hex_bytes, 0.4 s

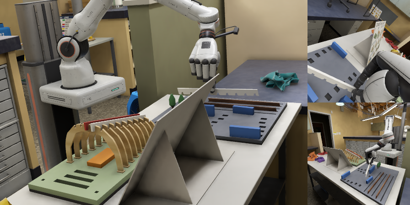R 187 436 1478, -2 100 -5, -26 -5 -96, 0, tips 21 55 176, 23 77 178, 9 64 89, -15 60 80, -31 59 73. Base. Camera 575, -3 31 95, 100 10 0

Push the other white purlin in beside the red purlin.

4C7B957697D47B04ECFEF800800800800800800800800800800800800800800800800800800
